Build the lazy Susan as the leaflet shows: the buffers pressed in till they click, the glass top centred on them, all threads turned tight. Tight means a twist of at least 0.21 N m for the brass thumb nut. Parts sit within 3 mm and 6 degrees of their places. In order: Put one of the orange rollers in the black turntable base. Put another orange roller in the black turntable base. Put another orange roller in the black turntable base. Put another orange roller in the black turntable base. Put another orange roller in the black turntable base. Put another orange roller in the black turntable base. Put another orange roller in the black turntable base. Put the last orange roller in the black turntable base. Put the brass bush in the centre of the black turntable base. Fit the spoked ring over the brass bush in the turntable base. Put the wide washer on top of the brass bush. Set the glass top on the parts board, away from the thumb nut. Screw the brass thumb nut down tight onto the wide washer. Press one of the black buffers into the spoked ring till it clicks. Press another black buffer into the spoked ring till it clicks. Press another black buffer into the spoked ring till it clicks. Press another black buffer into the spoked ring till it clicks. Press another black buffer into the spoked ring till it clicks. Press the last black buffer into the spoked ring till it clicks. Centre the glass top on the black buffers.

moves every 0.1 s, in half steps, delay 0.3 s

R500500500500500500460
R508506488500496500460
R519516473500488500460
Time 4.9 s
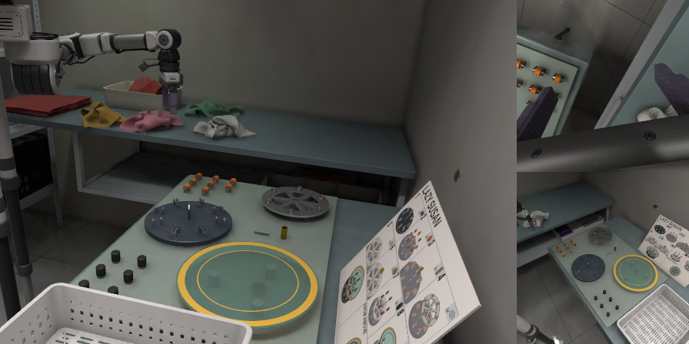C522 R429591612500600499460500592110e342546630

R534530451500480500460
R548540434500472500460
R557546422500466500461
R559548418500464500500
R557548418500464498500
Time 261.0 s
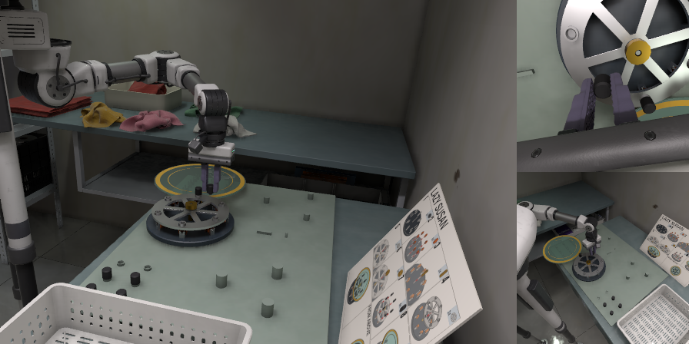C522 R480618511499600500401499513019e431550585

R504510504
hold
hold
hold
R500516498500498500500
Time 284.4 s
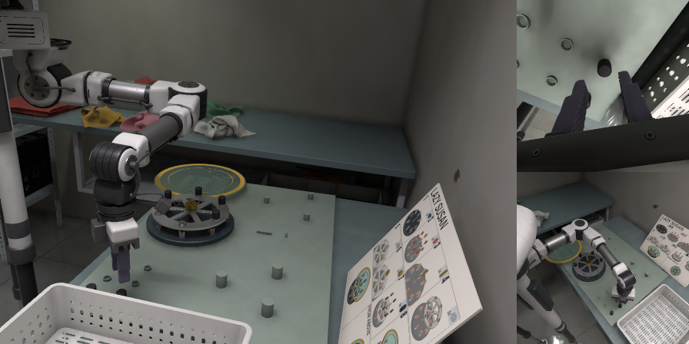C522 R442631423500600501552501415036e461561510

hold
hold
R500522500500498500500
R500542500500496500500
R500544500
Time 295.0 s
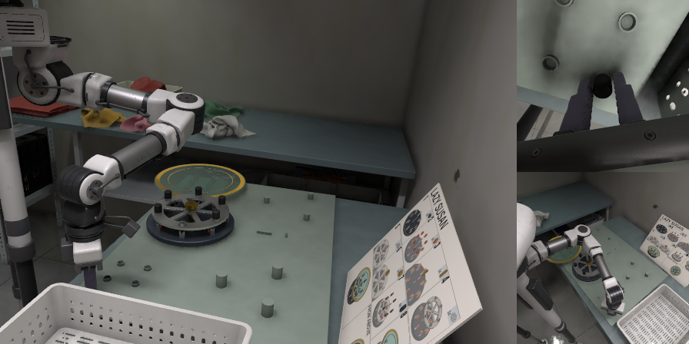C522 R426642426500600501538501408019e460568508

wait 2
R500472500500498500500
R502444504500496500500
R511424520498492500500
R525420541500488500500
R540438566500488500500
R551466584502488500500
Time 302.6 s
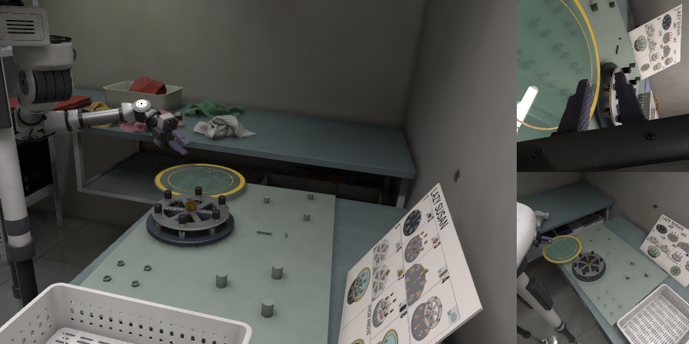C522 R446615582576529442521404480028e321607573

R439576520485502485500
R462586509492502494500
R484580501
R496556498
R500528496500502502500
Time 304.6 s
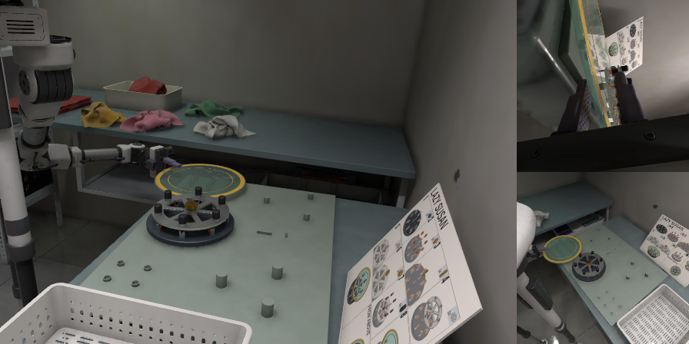C522 R442638588579502438502400500028e331622564

hold
hold
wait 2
R500502500500500500500
hold
hold
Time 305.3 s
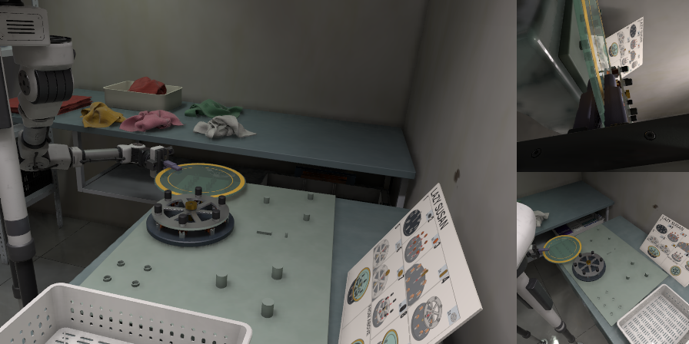C522 R442638588579501439501400500005e331622564

hold
hold
R500478500e496498500
R500458500e490492502
R500434500498500498500
R500422500494500490500
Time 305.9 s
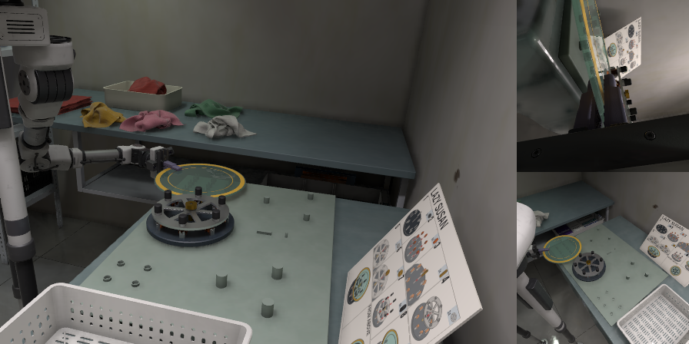C522 R442638588579500439500400500005e331622564

R500414500
R500416498494500492500
R503420486
R505430470494504492500
R510446446494512492500
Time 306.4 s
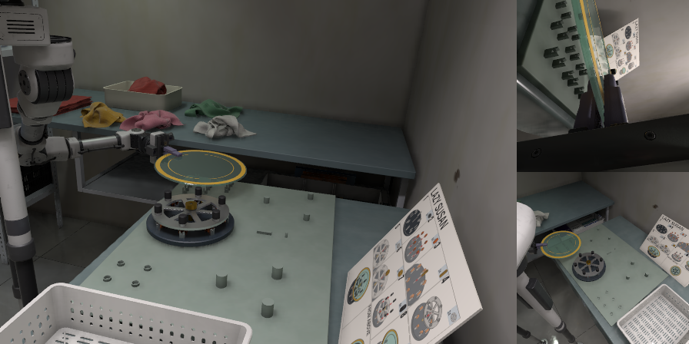C522 R443621589579504439503400498005e326617567

R513466422494520492500
R517482409494524494500
R517490409494522496500
R517496407494522496500e522522491
R515496407494520494500e524526489
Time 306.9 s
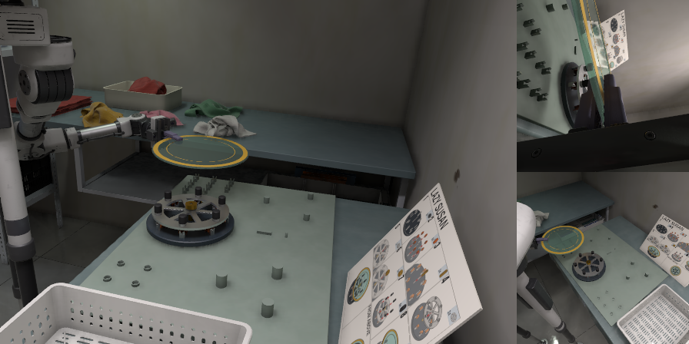C522 R445608575572502431502400499005e326615569

R517494407494520494500
R517494409492520496500
R515496409492522496500
R515498411494522494500
R513508422494520496500e538524495
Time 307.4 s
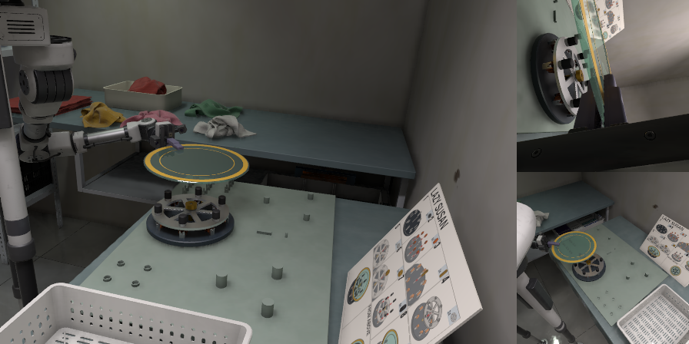C522 R450608550558502418502400498005e331617570

R510522440492516496500
R507534460492510496500
R505540476
R502536488
R500528496
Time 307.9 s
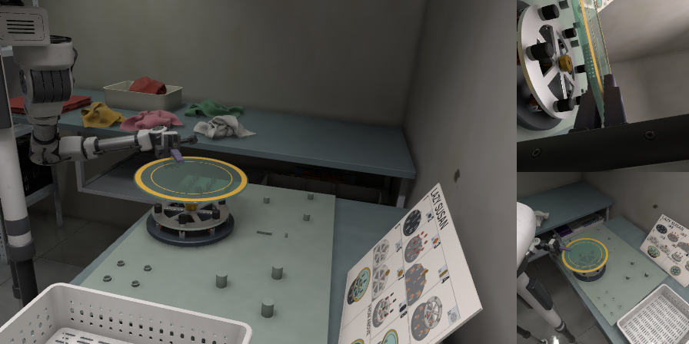C522 R453611531543502410502400499005e339620572

R500514500
R500502500
hold
R500494500492500496500
R500494500490500496500
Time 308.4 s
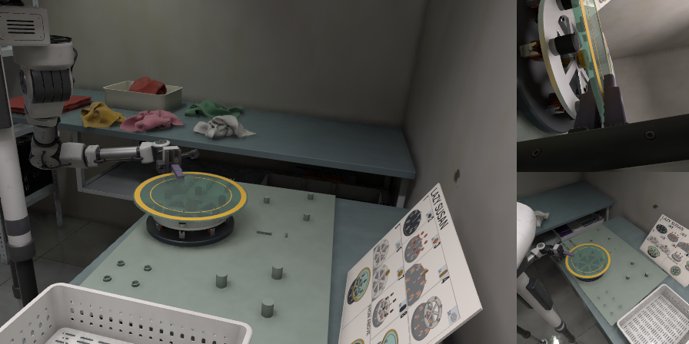C522 R454620528542502409501400498005e340622570

R500494500490500496500
R498494500490500496500
hold
hold
R500494498
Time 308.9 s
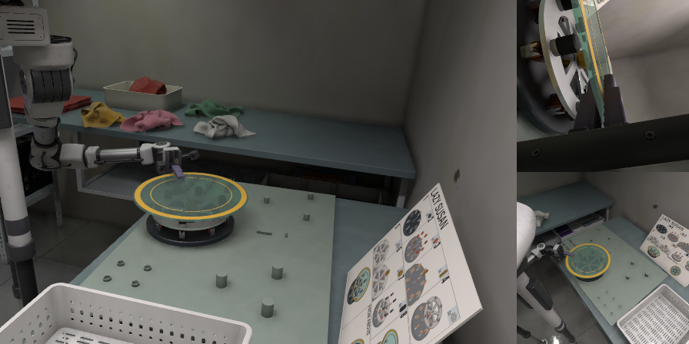C522 R454620528542500409500400500005e340623569

hold
R500492498492500496500
hold
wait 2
R498502500
R498512500
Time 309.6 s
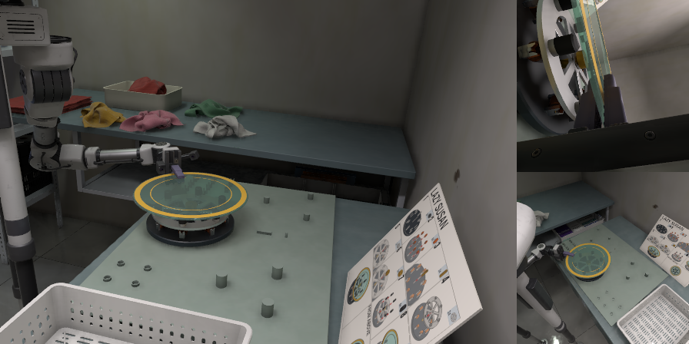C522 R454620528542499409500400501005e340623569

R498512500
R500508500
R500504500
R500502500494500496500e500506494
R500500500496500498500e500502496
R500500500498500498500e500502498
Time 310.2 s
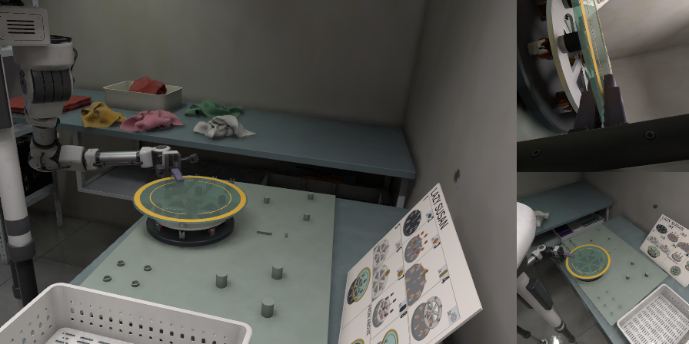C522 R453623528542499409500400501005e340623568

Re500502496
Re500504496
R498498498498500500500e500502496
Re500504496
R500498500e502502496
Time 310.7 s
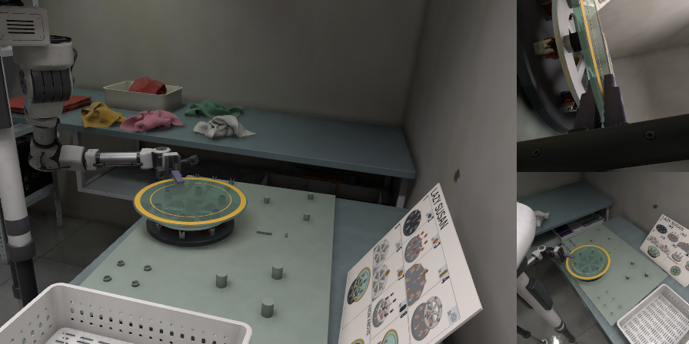C522 R454624528542499409499400500005e340623569

R500498500e502502498
Re502502498
R500500500504500502521e500502498
hold
hold
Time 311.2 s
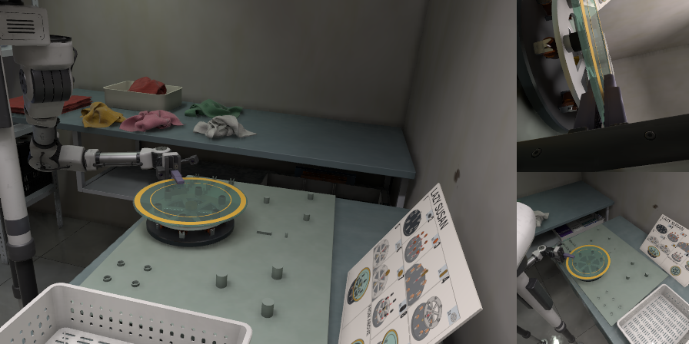C522 R453624528542499409500400501005e339623568

hold
hold
hold
R498500504
R489500522
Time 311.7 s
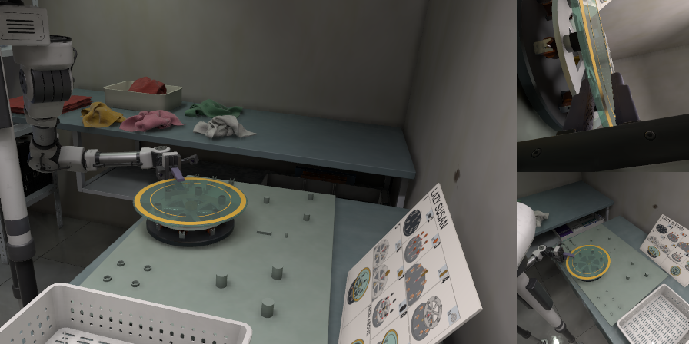C522 R453624528542501409500400499026e340624568

R478500545
R472500563
R468496567500500500540e484486507
R472478559500500500540e486486509
R478454549500500500540e489482516
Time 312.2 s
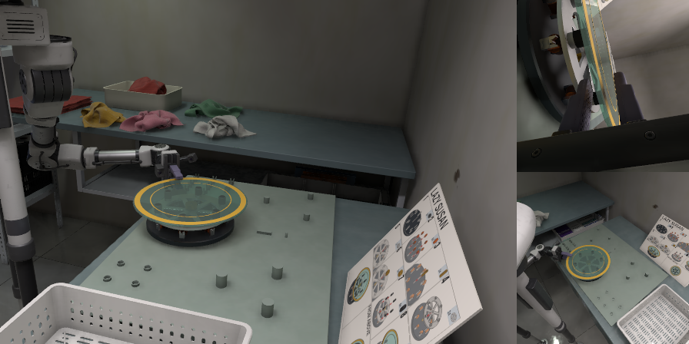C522 R451625532542501409501400499026e338622569

R485426531500502500540
R491408518500502500540
R496416508
R498438504
R498466502
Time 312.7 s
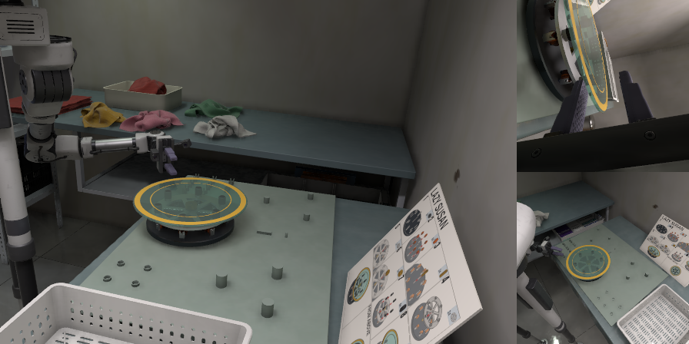C522 R444613547542502409501400498051e334615575

hold
hold
hold
hold
hold
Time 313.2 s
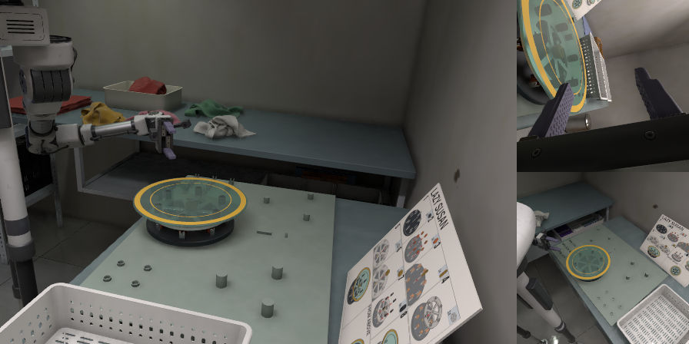C522 R444602548541502409501400498070e334613577

hold
hold
R502502502
R502504502
hold
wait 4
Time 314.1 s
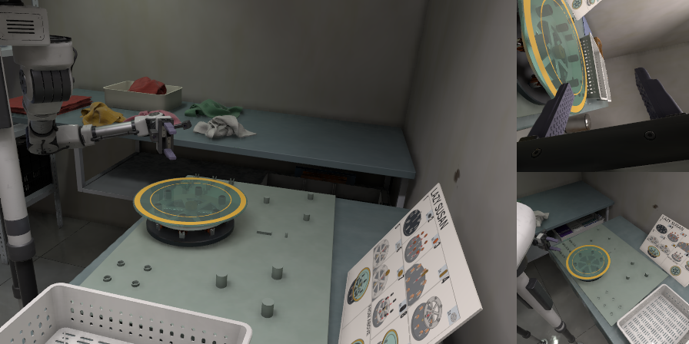C522 R444602548541501409501400499070e334613577

hold
hold
hold
hold
hold
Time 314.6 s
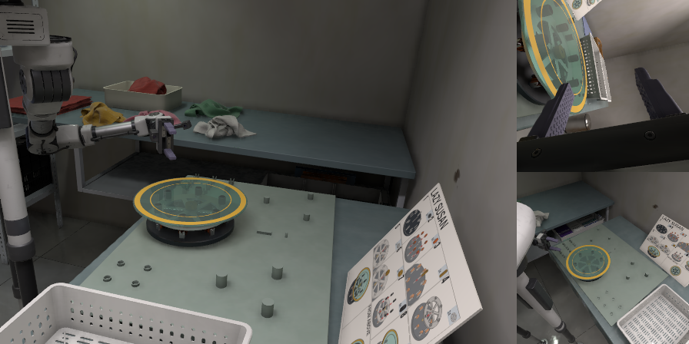C522 R444602548541501409501400499070e334613577

hold
hold
hold
hold
hold
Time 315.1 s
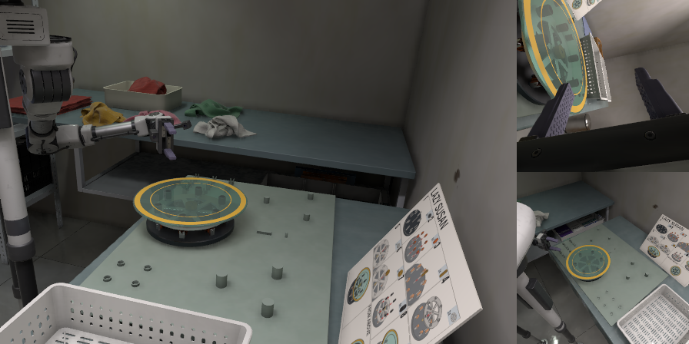C522 R444602548541501409501400499070e334613577

done
